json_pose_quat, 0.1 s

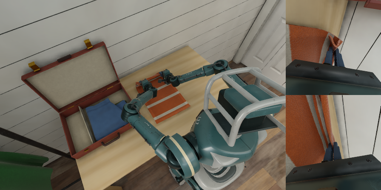R 670 -95 52, 89 0 -45, 45 1 89, 4. L 674 90 56, 89 0 -45, 45 0 89, 8. Base. Camera -14 360 1006, 51 -20 -84, -49 -87 -9
{"right": {"position": [0.670, -0.095, 0.052], "rotation": [0.373, 0.600, 0.603, 0.370], "gripper": 0.004}, "left": {"position": [0.674, 0.090, 0.056], "rotation": [0.371, 0.601, 0.602, 0.372], "gripper": 0.008}, "base": [0.000, 0.000, 0.000]}

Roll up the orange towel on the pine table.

{"right": {"position": [0.668, -0.096, 0.053], "rotation": [0.388, 0.590, 0.592, 0.388], "gripper": 0.000}, "left": {"position": [0.673, 0.090, 0.058], "rotation": [0.392, 0.589, 0.590, 0.390], "gripper": 0.006}}
